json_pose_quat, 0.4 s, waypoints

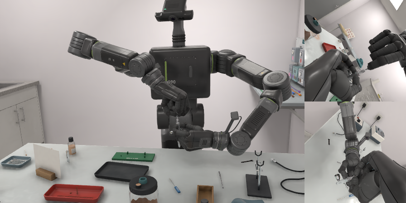R 447 -32 209, -1 6 -100, 28 96 6, 0, tips 18 37 106, 19 53 108, 7 44 64, -9 41 57, -21 41 52. L 436 -41 176, -65 -73 21, -75 67 2, 0, tips 18 -36 106, 19 -55 108, 7 -45 62, -11 -43 55, -23 -42 51. Base. Camera 1378 -72 502, -97 -5 -24, -4 100 -4
{"right": {"position": [0.447, -0.032, 0.209], "rotation": [0.008, -0.140, -0.990, -0.030], "gripper": 0.000, "thumb": [0.018, 0.037, 0.106], "index": [0.019, 0.053, 0.108], "middle": [0.007, 0.044, 0.064], "ring": [-0.009, 0.041, 0.057], "little": [-0.021, 0.041, 0.052]}, "left": {"position": [0.436, -0.041, 0.176], "rotation": [0.714, 0.264, -0.569, 0.312], "gripper": 0.000, "thumb": [0.018, -0.036, 0.106], "index": [0.019, -0.055, 0.108], "middle": [0.007, -0.045, 0.062], "ring": [-0.011, -0.043, 0.055], "little": [-0.023, -0.042, 0.051]}, "base": [0.000, 0.000, 0.000]}

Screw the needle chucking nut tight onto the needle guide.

{"right": {"position": [0.446, -0.033, 0.209], "rotation": [0.004, -0.387, -0.922, -0.023], "thumb": [0.018, 0.042, 0.104], "index": [0.020, 0.048, 0.105], "middle": [0.007, 0.044, 0.063], "ring": [-0.011, 0.042, 0.056], "little": [-0.021, 0.042, 0.051]}, "left": {"position": [0.436, -0.040, 0.177], "thumb": [0.020, -0.055, 0.095], "index": [0.024, -0.035, 0.090], "ring": [-0.010, -0.044, 0.056], "little": [-0.022, -0.042, 0.050]}, "base": [0.000, 0.000, 0.001]}
